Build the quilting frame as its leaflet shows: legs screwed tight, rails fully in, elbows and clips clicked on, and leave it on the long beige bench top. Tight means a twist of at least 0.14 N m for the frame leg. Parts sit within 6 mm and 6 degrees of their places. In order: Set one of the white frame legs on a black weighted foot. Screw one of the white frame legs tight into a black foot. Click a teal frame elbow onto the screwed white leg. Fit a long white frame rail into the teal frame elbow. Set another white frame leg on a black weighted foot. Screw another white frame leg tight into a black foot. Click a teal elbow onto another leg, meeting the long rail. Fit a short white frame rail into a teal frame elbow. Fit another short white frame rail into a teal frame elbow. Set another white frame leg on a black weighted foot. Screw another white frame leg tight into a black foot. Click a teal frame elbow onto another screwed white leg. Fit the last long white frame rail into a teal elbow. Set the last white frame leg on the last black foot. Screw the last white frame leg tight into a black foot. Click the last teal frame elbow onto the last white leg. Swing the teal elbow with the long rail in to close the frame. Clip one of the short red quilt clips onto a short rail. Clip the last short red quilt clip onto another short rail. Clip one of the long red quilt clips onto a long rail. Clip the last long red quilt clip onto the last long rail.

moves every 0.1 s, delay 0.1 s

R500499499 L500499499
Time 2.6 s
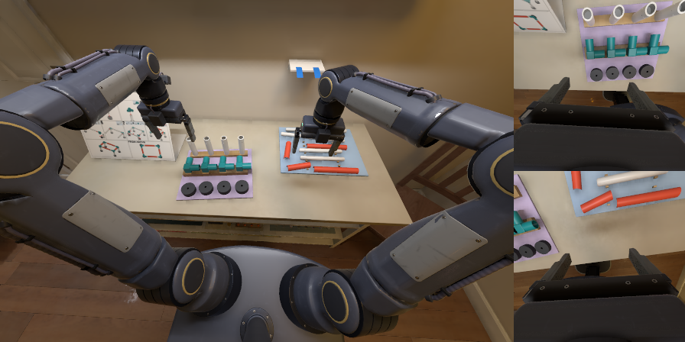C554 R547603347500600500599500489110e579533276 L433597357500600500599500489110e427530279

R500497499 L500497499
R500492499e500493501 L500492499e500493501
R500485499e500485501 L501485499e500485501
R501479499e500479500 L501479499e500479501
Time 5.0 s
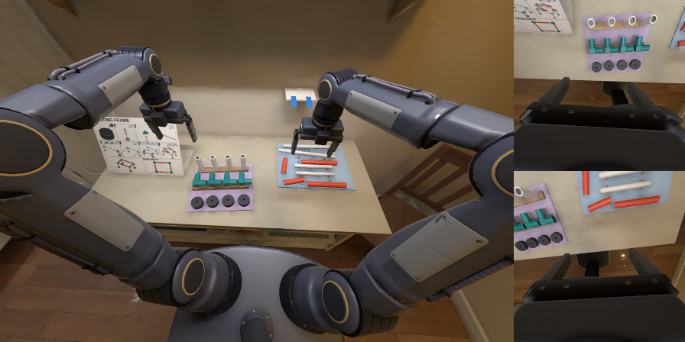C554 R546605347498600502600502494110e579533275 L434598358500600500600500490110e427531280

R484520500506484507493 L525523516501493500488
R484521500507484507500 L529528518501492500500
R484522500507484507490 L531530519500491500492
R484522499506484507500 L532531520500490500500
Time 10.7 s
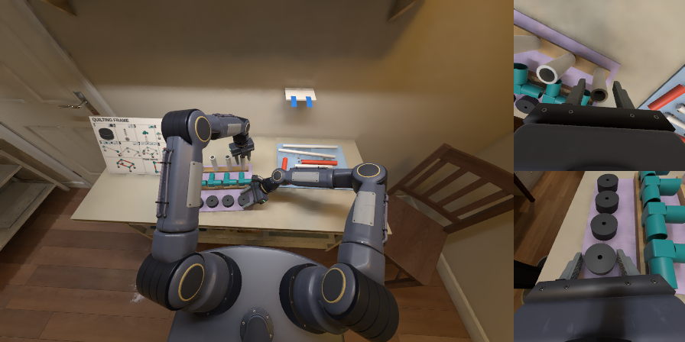C554 R483684341425564484479500598058e590610322 L483669391500600500592499540044e458565330

R500500498500500500490
R500500498500500500490
R500500498500500500490
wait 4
L500490499
L500481499
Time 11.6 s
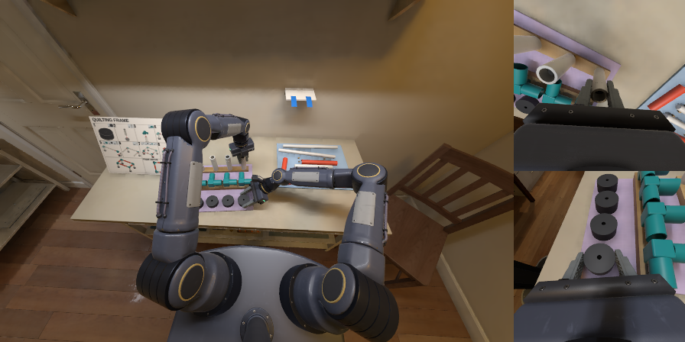C554 R483684341425564484479500598057e590610322 L483669391500600500592499540026e458565330

L500472498500499500500
L500467496500498500500
L500465490500495500500
L500466481500490500500
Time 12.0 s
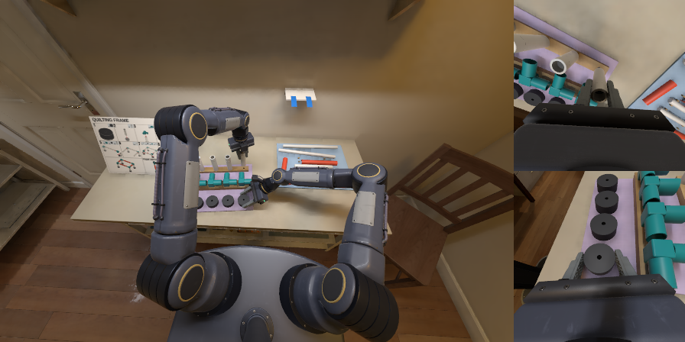C554 R483684341425564484479500598057e590610322 L483659390501600501591499541026e457560327

L500475470499486500500
L501486461499483500500e495475477
L502494455500482500500
L502497453500482500500
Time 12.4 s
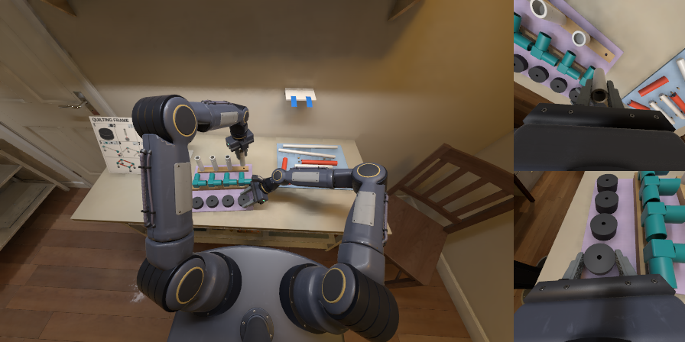C554 R483684341425564484479500598057e590610322 L483648379501600500582499558026e455548317

L502499453499482500500
L501500453499482500500
L501502453500482500500
L501506456500482500500
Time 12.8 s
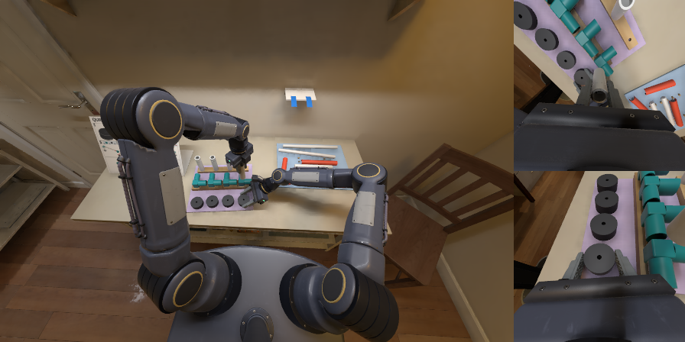C554 R483684341425564484479500598057e590610322 L484648359501600500563499578026e455538306

L501514466499484500500
L501521476499487500500
L501522485500492500500
L500520491500496500500
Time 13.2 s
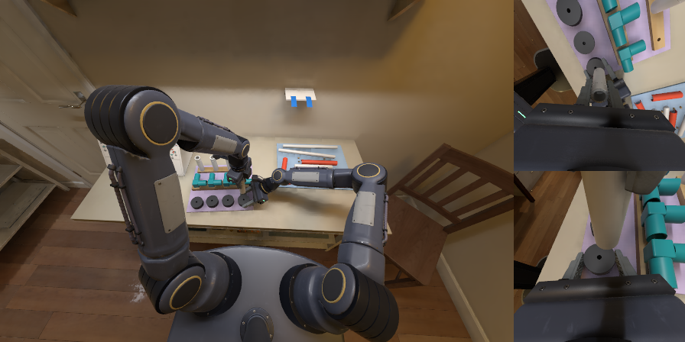C554 R483684342425564484479500598057e590610322 L485654344501600500543500590026e458535301

L500517496500498500500
L500514499
L500508499
hold
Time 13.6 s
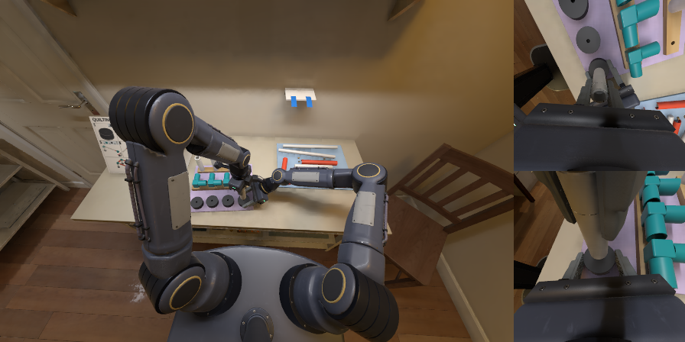C554 R483684341425564484479500598057e590610322 L485662342500600500539500592026e462538304

hold
hold
hold
L501502499
L502505498
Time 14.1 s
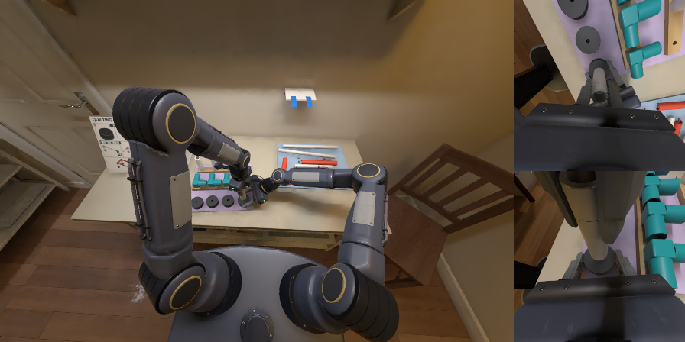C554 R483684341425564484479500598057e590610322 L485662342500600500539500592026e462538305

L501507498
L500506499
L500505499
L500504499
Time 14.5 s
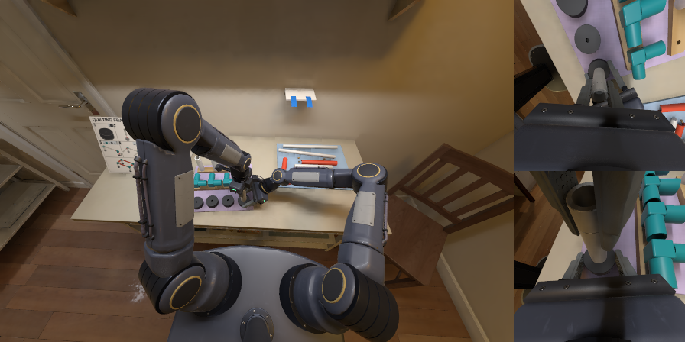C554 R483684341425564484479500598057e590610322 L485665342500600500539500592026e463539306

L500502499
hold
hold
L500501499500522500500
L500501499500545500500
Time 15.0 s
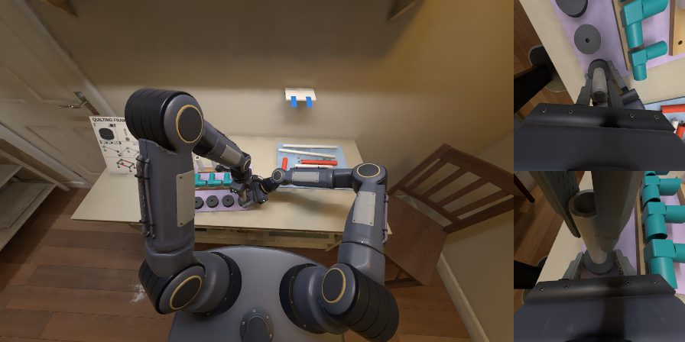C554 R483684342425564484479500598057e590610322 L485666342500600500539500592026e464540307

L500501500500554500500
L500501500500555500500
L500501500501554500500e479507510
L501501500501555500500
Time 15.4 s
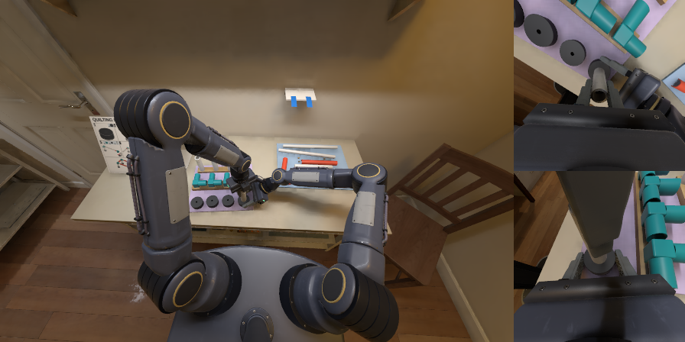C554 R483684342425564484479500598057e590610323 L485666342500600500590500544026e457541310

L501501500501555500500
L501501500501555500500
L501501500501554499500
L501501500500555499500
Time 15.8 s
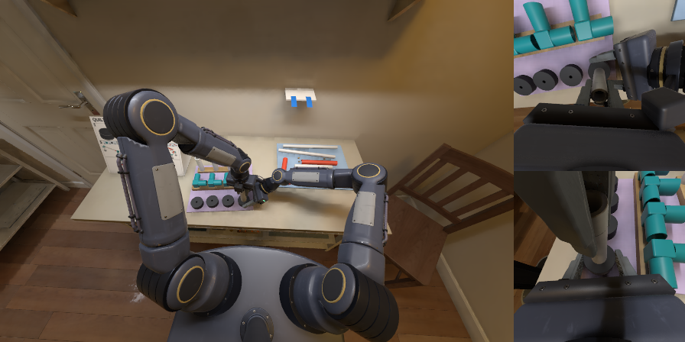C554 R483684342425564484479500598057e590610322 L485666342500600500594500467026e449544313

L501501500501555500500
L502501500501555500500
L501501500501555499500
L501501500500554499500
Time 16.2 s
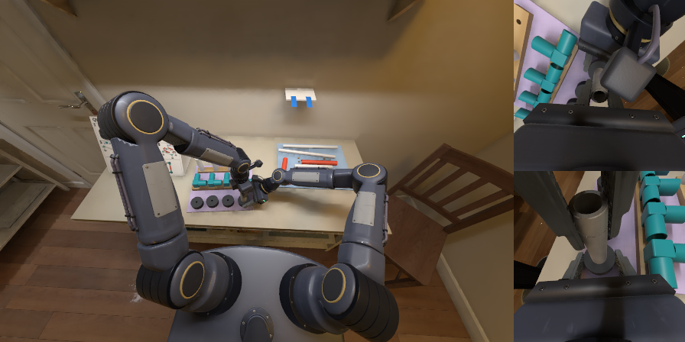C554 R483684342425564484479500598057e590610322 L485666342500600500541500409026e442548316

L501501500501554499500
L502501499501554500500e484513508
L502501499501554500500
L501501499501555499500
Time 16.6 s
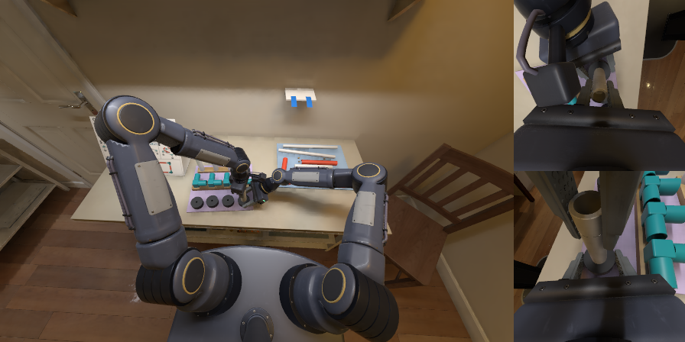C554 R483684342425564484479500598057e590610322 L485666342500600500464500407026e435552319

L501501499500555499500
L501501499501556499500
L501501499501556499500
L501501499501554499500
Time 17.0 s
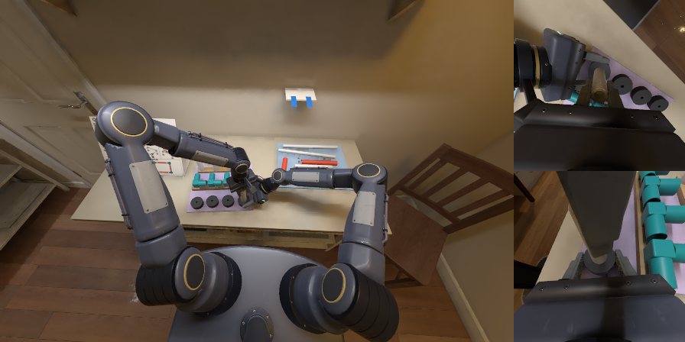C554 R483684341425564484479500598057e590610322 L485666342500600500408500461026e430556321

L501501499501554499500
L501501499501555499515
L501501499501554500512e488515506
L501501499501551499500
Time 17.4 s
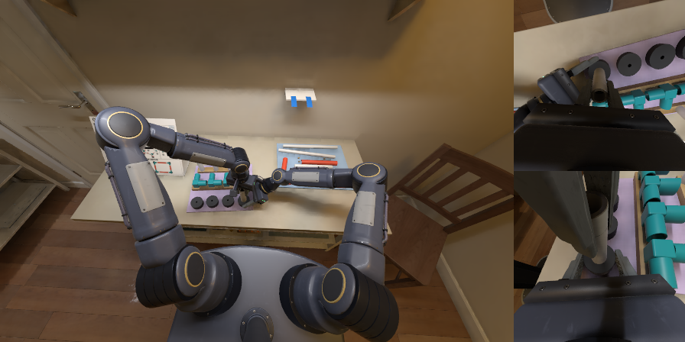C554 R483684341425564484479500598057e590609322 L485666342500600500408500539026e425561322

L501501499500532499500
L501501499500509499500
L500500500501480500500
L500499499500458500500
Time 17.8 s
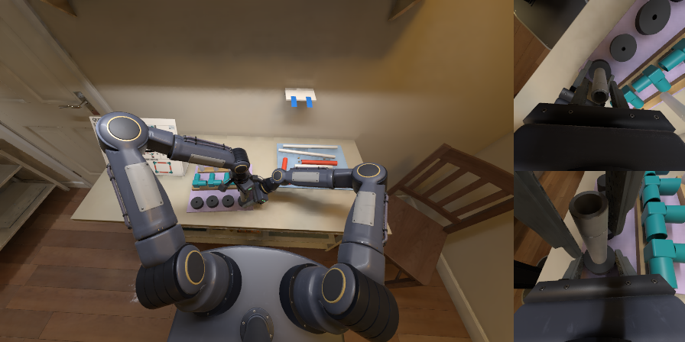C554 R483684341425564484479500598057e590610322 L485667342500600500435500576038e423565324

L500499499500448500500
L500499499500447500500
L500499499500446500500
L500499499500447500500e509492497
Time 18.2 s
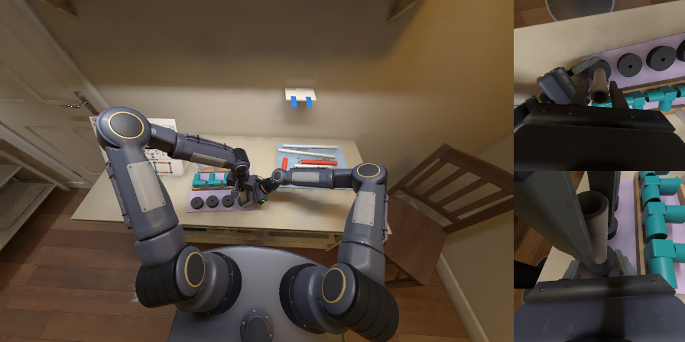C554 R483684341425564484479500598057e590610322 L485667342500600500401500517038e427560322

L500499499500447500500
L499500499500447500500
L500500499500447500500
L500499499500447500500
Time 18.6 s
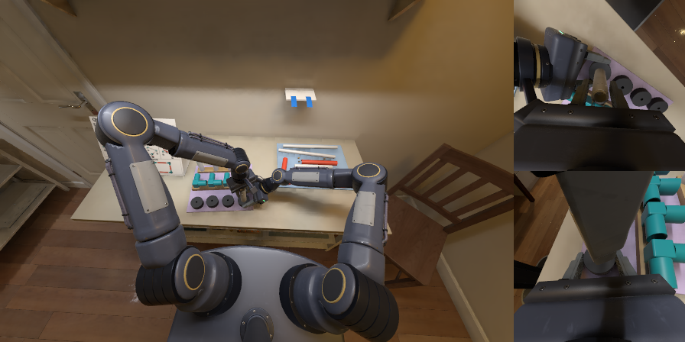C554 R483684341425564484479500598057e590610322 L485667342500600500419500441038e431555320

L500499499500446500500
L500499499500446500500
L500499499500447500500
L500499499500448500500
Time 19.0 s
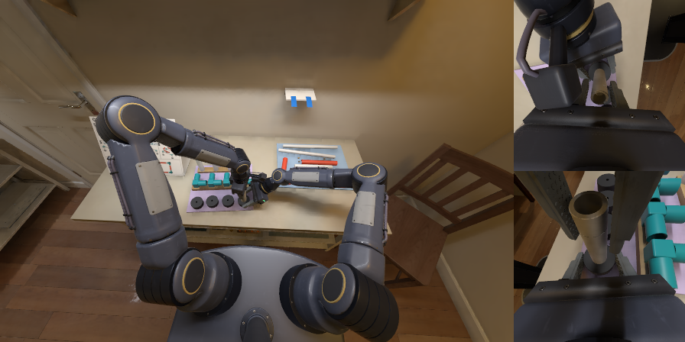C554 R483684341425564484479500598057e590610322 L485667342500600500486500401038e437551318

L500500499500447499500e512494496
L500500499500446499500
L500499499500446500500
L500499499500447500500
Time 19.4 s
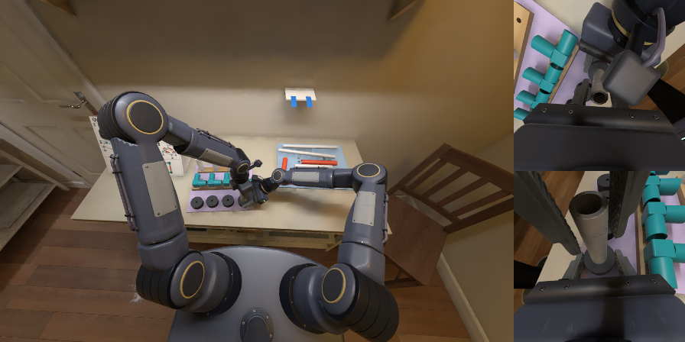C554 R483684341425564484479500598057e590610322 L485667342501600500561500421038e443547316

L500499499499447500500
L500499499499447500500
L500499499500446500500
L500500499500446500500
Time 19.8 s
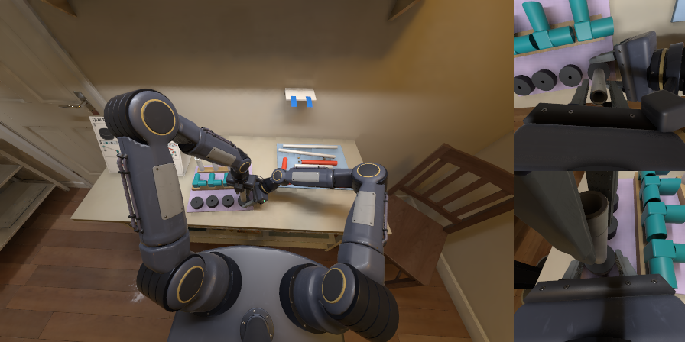C554 R483684341425564484479500598057e590610322 L485667342500600500599500487038e450544313

L500500499500446500500e515496495
L500500500500446500500
L500499499500446500500
L500499499500448500480
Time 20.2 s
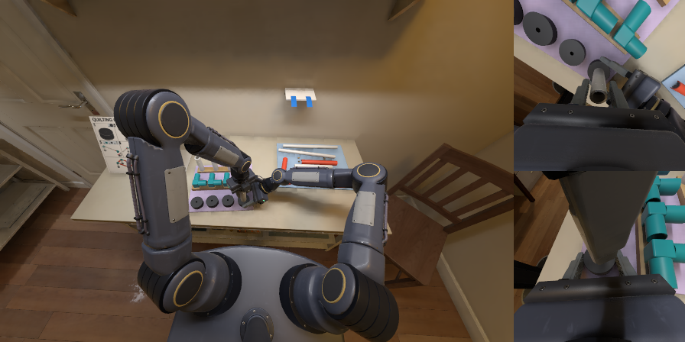C554 R483684341425564484479500598057e590610322 L485667342500600500578500563038e458542310

L500500499500448500500
L500500499500451500500
L500499499500469500500
L499499499501492500500
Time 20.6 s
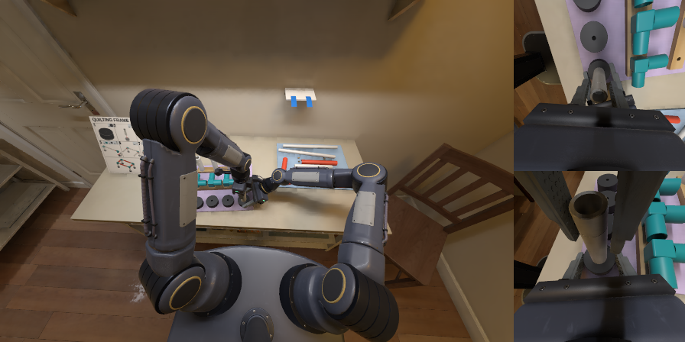C554 R483684341425564484479500598057e590610322 L485667342500600500512500599038e466540307

L499499499501521500500
L499500500500543500500
L499500500500553500500
L500500500501553500500
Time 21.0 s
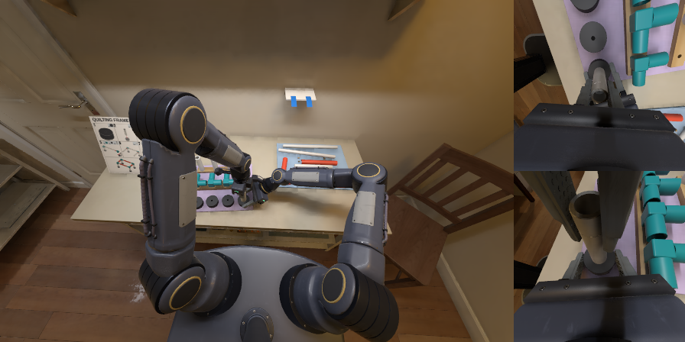C554 R483684342425564484479500598057e590610323 L485667342500600500533500594027e464540308

L500500500501554500500e478505509
L500500501501554500500
L500500501501554499500
L500500501501553499500
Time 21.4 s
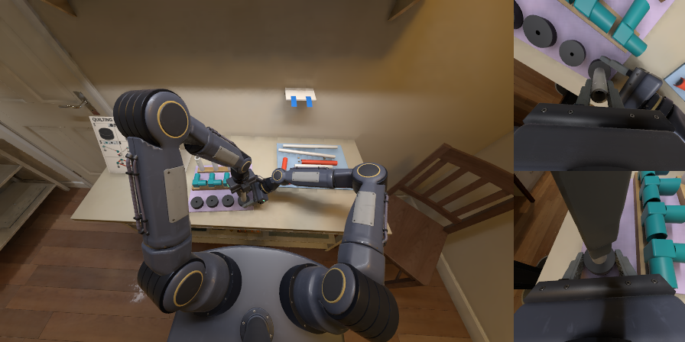C554 R483684342425564484479500598057e590610323 L485667342500600500591500542027e455542311

L501500501501554500500
L501500501501554500500
L501500501501554499500
L501500501501554499500
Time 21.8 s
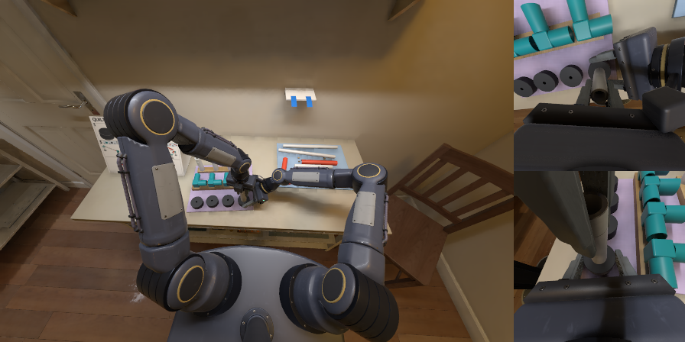C554 R483684342425564484479500598057e590610322 L485667342500600500594500465027e448545314

L502500500501554499500
L502500500501554499500
L502500500501554499500
L502500500500554499500
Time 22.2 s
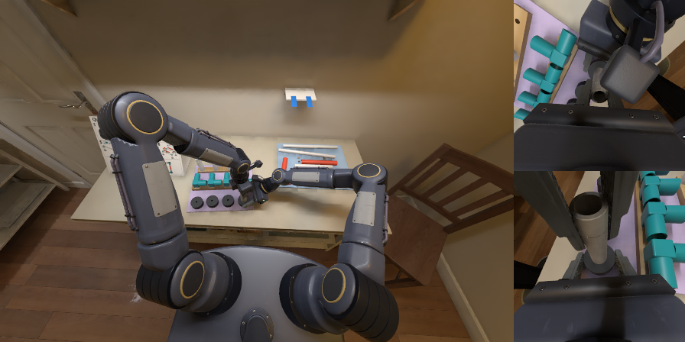C554 R483684342425564484479500598057e590610322 L485667342500600500541500409027e441548316

L502500500500554499500e483512508
L502500499501554499500
L502500499501554499500
L502500499501554499500
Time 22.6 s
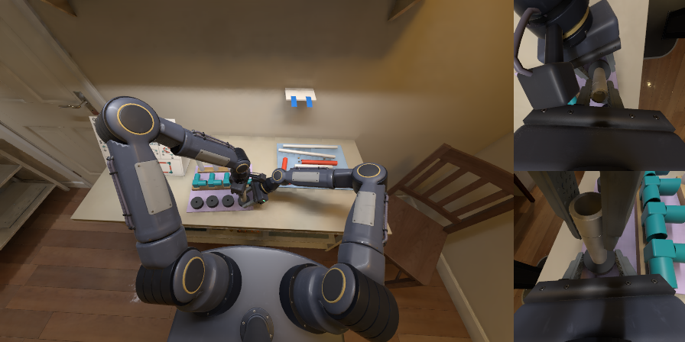C554 R483684341425564484479500598057e590610322 L485667342500600500463500407027e435552319

L502500499500554499500
L502500499500551499500
L502500499501532499500e491509504
L502500498501512499500
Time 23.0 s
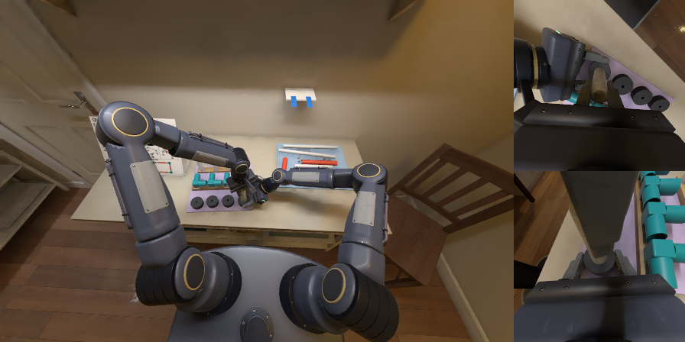C554 R483684341425564484479500598057e590610322 L485667342500600500408500460027e430557321

hold
R500500499500500500500
L501500499500503499500
L501500499500522499500
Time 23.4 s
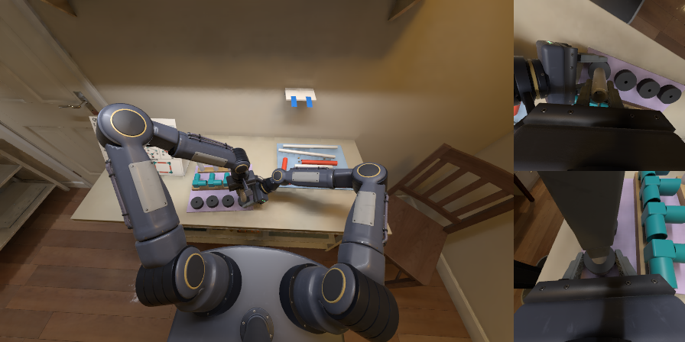C554 R483684341425564484479500598057e590610322 L485667342500600500405500470027e429558321

L501500498500542500500
L501500498501551500500
L501500498501554499515
L501500499500554499512e488515505
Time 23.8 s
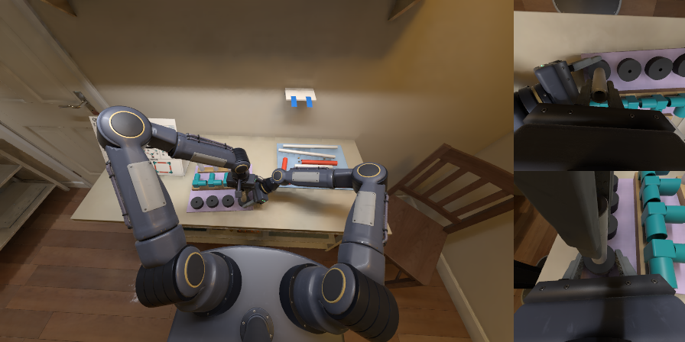C554 R483684341425564484479500598057e590609322 L485667342500600500402500520027e426560322

L501500499500550500500
L500500499500532500500
L500500499500512499500
hold
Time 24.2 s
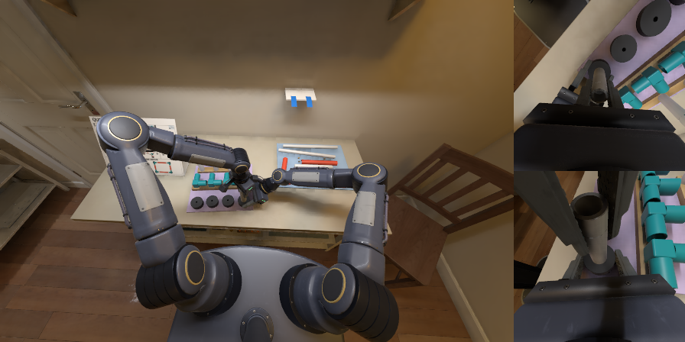C554 R483684341425564484479500598057e590610322 L485667342500600500436500576027e423565324

hold
hold
hold
L500499499500478500500
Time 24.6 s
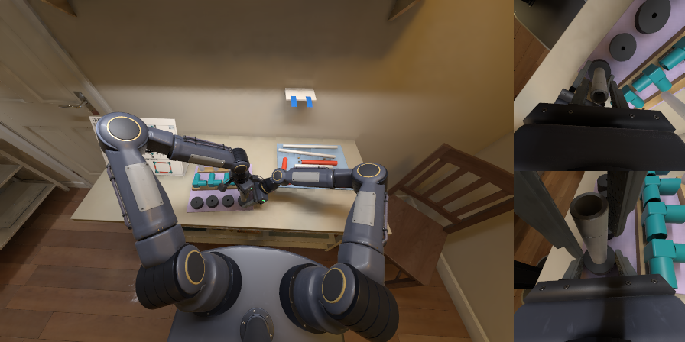C554 R483684341425564484479500598057e590610322 L485667342501600500437500578039e422565324

L500499499500455500500
L500499499500447500500
L500499499500446500500e509491498
L500499499500446500500
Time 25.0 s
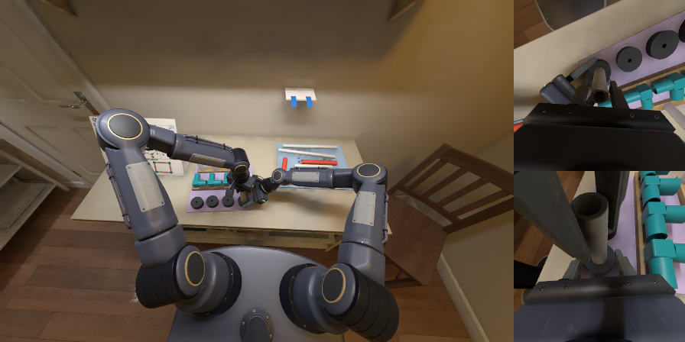C554 R483684341425564484479500598057e590610322 L485667342501600500407501537039e425561323

L500499499500446500500
L500500499500446500500
L500499499500447500500
L500499499500446500500
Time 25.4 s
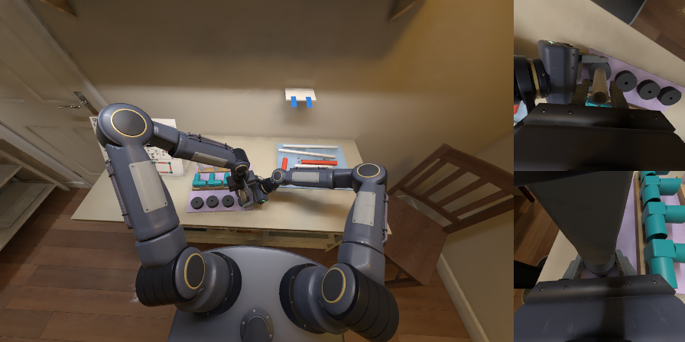C554 R483684341425564484479500598057e590610322 L485667342501600500409501459039e430557321

L500499499500446500500e511493497
L500500499500446500500
L500500499500447500500
L500499499500447500500
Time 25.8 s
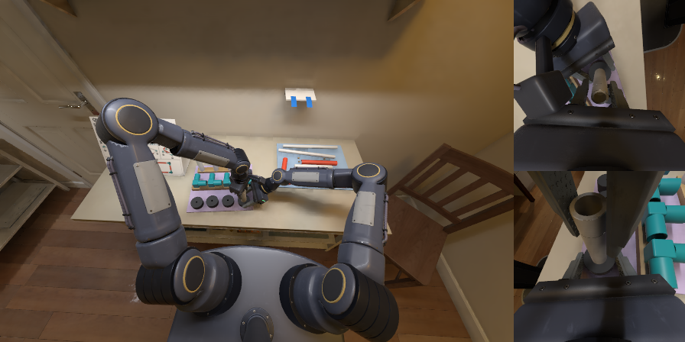C554 R483684341425564484479500598057e590610322 L485667342500600501466501406039e435553319

L500499499499448500500
L500499499500446499500
L500499499500446500500
L500499499500447500500
